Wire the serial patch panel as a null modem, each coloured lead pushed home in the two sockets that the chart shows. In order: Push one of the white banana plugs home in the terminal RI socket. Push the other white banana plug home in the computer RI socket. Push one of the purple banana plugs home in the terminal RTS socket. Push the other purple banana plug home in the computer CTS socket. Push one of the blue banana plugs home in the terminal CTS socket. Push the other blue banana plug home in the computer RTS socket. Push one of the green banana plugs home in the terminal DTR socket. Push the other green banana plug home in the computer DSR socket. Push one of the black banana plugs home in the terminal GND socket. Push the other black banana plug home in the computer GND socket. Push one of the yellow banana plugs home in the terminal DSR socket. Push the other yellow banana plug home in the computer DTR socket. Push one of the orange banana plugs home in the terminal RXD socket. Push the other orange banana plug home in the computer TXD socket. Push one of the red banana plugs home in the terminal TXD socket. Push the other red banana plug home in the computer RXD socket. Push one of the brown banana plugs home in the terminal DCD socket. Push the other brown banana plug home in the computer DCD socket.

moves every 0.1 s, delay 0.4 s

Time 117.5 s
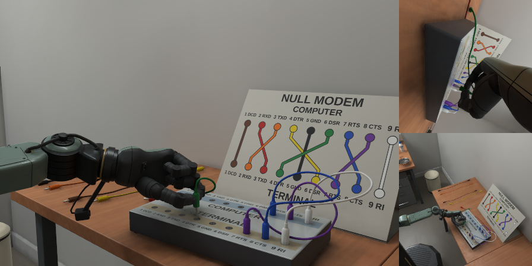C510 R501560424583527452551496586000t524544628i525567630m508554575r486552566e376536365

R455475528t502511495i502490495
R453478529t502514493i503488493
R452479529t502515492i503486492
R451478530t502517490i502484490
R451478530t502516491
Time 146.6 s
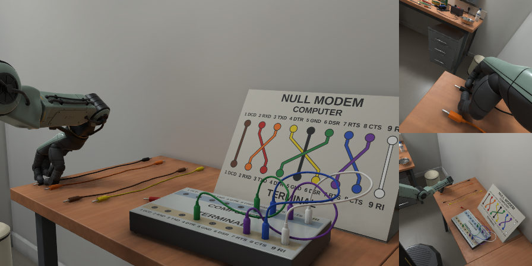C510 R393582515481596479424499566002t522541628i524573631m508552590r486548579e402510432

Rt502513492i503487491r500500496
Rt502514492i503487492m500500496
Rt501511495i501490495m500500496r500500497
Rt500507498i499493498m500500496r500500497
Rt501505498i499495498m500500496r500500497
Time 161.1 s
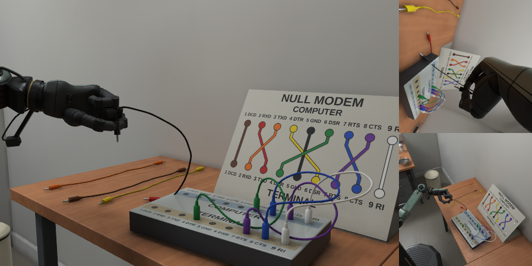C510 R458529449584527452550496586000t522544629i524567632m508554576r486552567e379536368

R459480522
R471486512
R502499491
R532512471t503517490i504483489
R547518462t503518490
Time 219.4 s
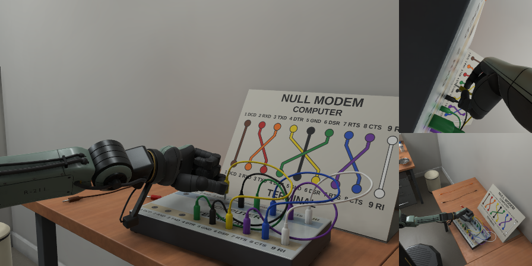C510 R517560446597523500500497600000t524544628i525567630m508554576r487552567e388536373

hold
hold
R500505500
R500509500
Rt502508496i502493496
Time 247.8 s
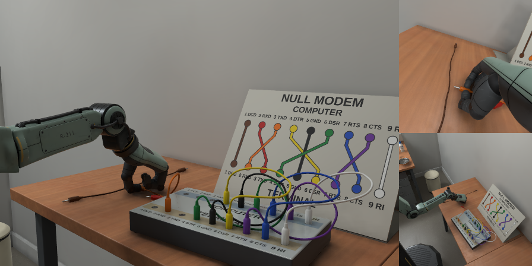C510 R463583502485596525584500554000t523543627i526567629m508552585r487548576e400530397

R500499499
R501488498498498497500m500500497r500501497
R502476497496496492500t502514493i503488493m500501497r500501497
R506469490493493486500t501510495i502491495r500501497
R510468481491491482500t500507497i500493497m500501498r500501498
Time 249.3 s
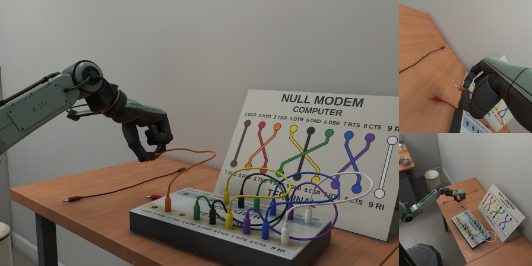C510 R477554480543590497554478581000t523544628i527567630m508554575r487552567e393533388

R516477472489490480500
R518478471489490480500
R524483470490491482500t503513493i503488493
R529488470491492484500t502510495i502491495
R535492469493494486500
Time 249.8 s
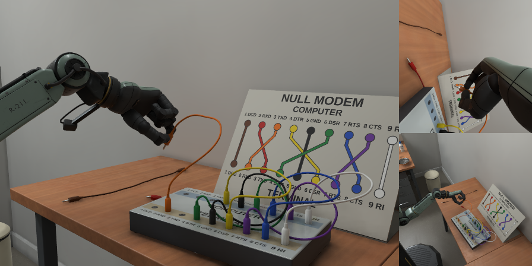C510 R487539465576565492527480594000t522544628i525567631m508554575r487552567e388535378

R542499468495495489500
R545506470495496491500t501508496i500493497
R544514476495496492500
R531522490496497493500t502511494i501491495
R501531513498499496500t502513493i502489494
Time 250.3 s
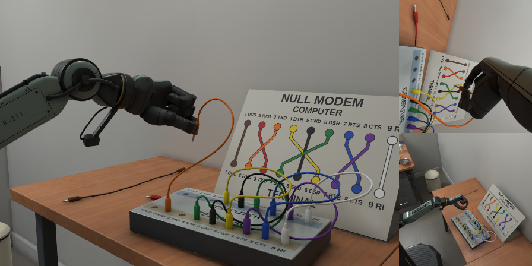C510 R503530448592538497507490599000t523544628i525567631m508554575r487552567e384536372

R479538529499500498500t503514492i503488493
R474544528t503516491i503486491
R480543519t502514493i502487493
R489535509500499500500t502515491i501486491
R495523504t503517490i502484490
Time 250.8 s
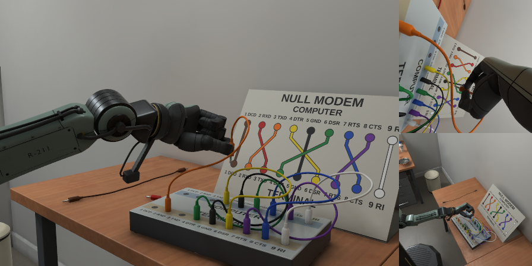C510 R517542444596528500502496600000t523544628i525567631m508554575r487552567e389536373

R497510502i503485491
Rt503515492i503487492
Rt502510495i501490495r500500499
R500500500t501507496i499493496
hold
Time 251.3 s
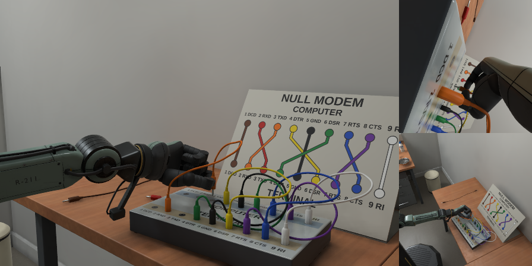C510 R510559451596527500501496600000t523544628i525567631m508554575r487552567e385536372

hold
hold
hold
R500503499500500499500
R501507498
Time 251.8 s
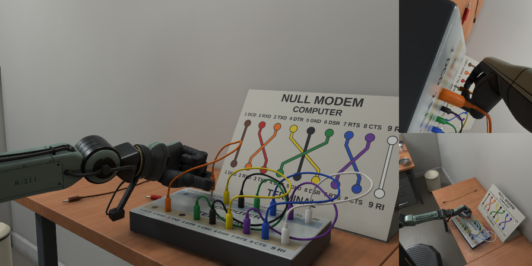C510 R510560451596527500501496600000t523544628i525567631m508554575r487552566e385536372

R501508499500500499500
R500505500
hold
hold
R500501500
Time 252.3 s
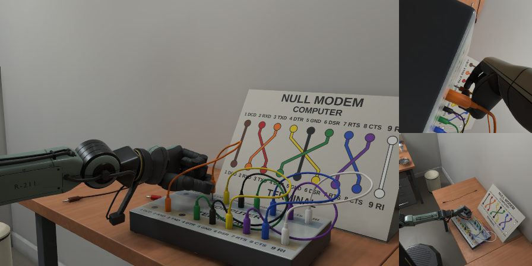C510 R510562451597526500501496600000t523544628i525567631m508554575r487552566e385536372

hold
R500501500
R500505500
R500509500t502509496i502492496r500500501
Rt503511495i502490495
R500503500t502509496i501492496
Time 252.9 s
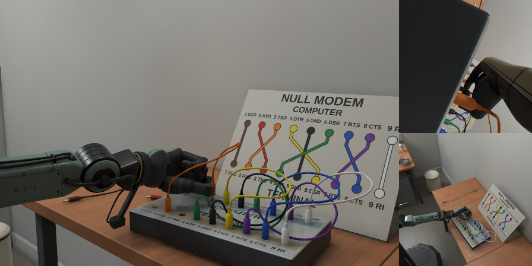C510 R510563451597525500501496600000t523544628i525567631m508554575r487552566e385536372

R500502500t501503499i500497499
R500500500t500499500i499500500r500500499
Ri500501500
Rt500499500
Rt500499500i500501500
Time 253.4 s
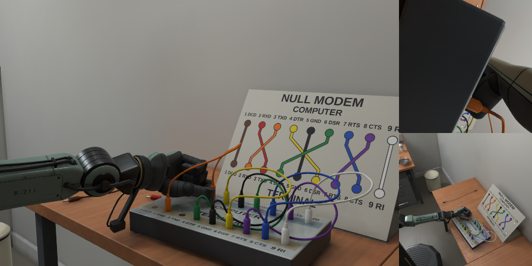C510 R510564451597525500501496600000t523544628i525568631m508554575r487552567e385536372

Rt500496500i500503500
Rt500494500i499505500
Rt500496500
Rt500499500m500499505r500498504
R500499500i500501499m500499507r500497507
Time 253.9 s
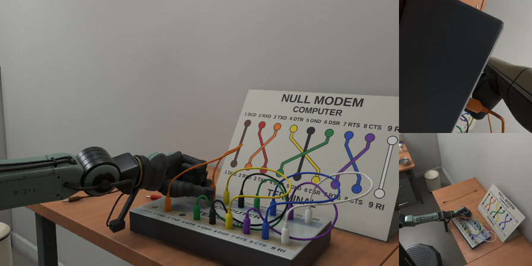C510 R510564451597526500501496600000t522543629i524569631m508554575r487552566e385536372

R501494501i500500499m500500507r500497509
R501488501t500502500i500499499m499500507r500498508
R501486501i500499500m499500507r500499506
R501488500t500501500m500500503r500500504
R501493500m500500503
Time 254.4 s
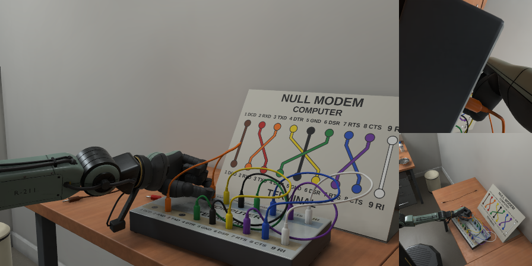C510 R510564451597525500501496600006t522539629i524574631m508553579r487550570e385536372

Rm500500502
hold
Rt500501500i500498500
Rt500504500i501495500m500500501
R500499500
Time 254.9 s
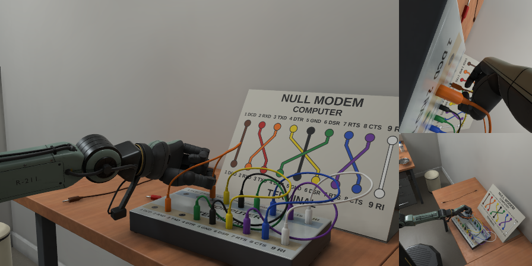C510 R510559451597526500501496600004t522540629i524573631m508553587r487548579e385536372

Rt500504500i501495500
Rt500503500i500495500
Rt500503500i500495500
Rt500503500i500495500
Rt500504500i501495499
Rt500504500i501494499
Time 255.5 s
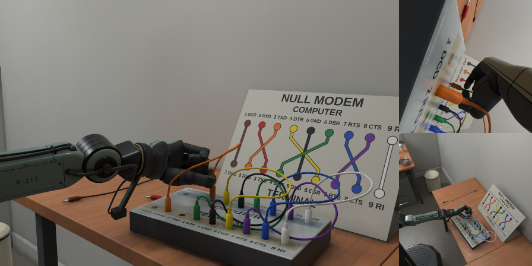C510 R510558451597525500501496600000t522544629i525568631m508553589r487548579e385536372

Rt500505499i501494498
Rt500504497i501495497
Rt501511493i502489493m500500497r500500497
Rt502517489i503484488m500500496r500500496
Rt503519489i504483489
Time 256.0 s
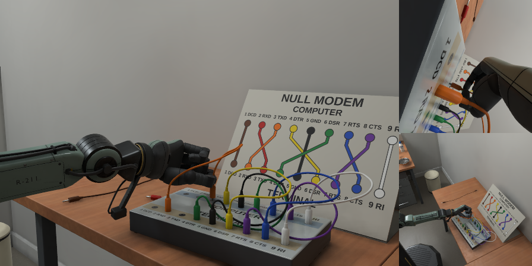C510 R510558451597525500501496600000t522546630i525564632m508553589r487548579e385536372

Rt503518489m500500496r500500497
R500501500m500500496r500500497
R500502500m500500496r500500497
R500505500m500500496r500501497
R500509500m500500496r500501497
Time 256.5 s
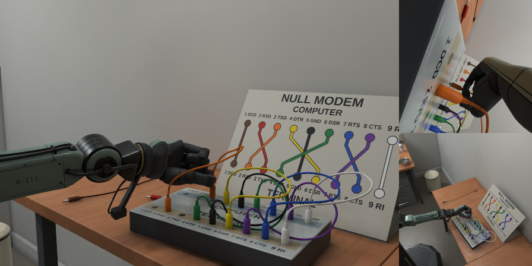C510 R510558451597525500501496600000t522548629i525562630m508553586r487548575e385536372

R499513500r500501497
R499516500m500500497r500501497
R499515500m500501497
Rr500501498
Rr500502499
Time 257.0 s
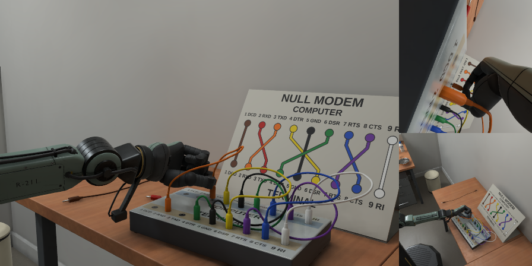C510 R511560451597525500501496600000t522548629i525562630m508553579r487549571e385536372

hold
R500509500
R500504501t503511493i502490493m500500502r500499502
R500500501t502500498i500502498m500499509r500497507
R500500501t501491501i498511500m500499508r500498508
R500500500t500500501i498503501m500498510
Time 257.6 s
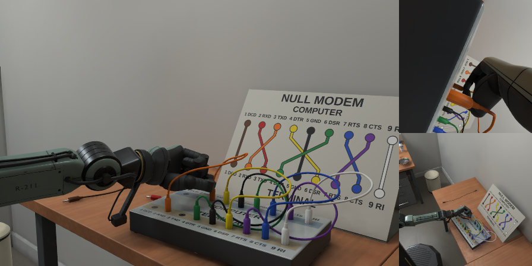C510 R510561451597525500501495600000t521549628i525562630m508554576r487552568e385536372

R496498500t501497501i498505501m500500507r500499506
R492494500t500496500i499504500m500499504
R487486500t500493500i499507500m500501502
R484478501500500502500t500494500
R481474506502501509500
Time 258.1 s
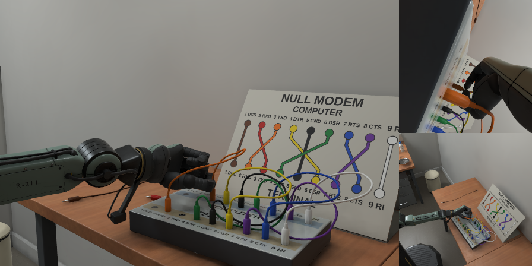C510 R510561451597526500501496600000t522544628i525568630m508553584r487549574e385536372

R479478510503503517500
R484489512503504522500
R490499514504504524500
R494504515504504525500
R494506515504504526500
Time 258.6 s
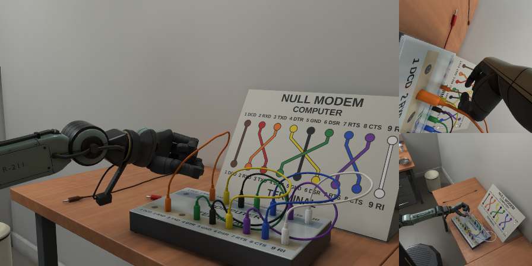C510 R503552452595531500502495600006t522538629i524575631m508553590r487548579e381536370

R493506515505503526500
R494506515505503526500
R494506514504504526500
R495506514504504526500
R495507514504504526500
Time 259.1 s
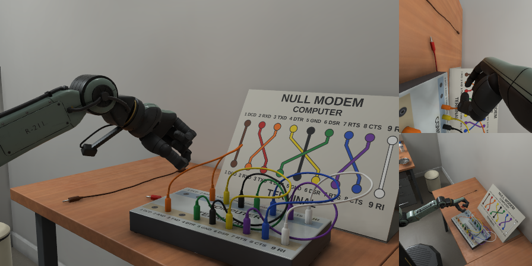C510 R495552460571570497513491599007t522538629i524575631m508553590r487548579e391535378

R495507514504503525500
R495508514504503525500
R494510514504504525500
R493517516505504525500
R491523518504504523500
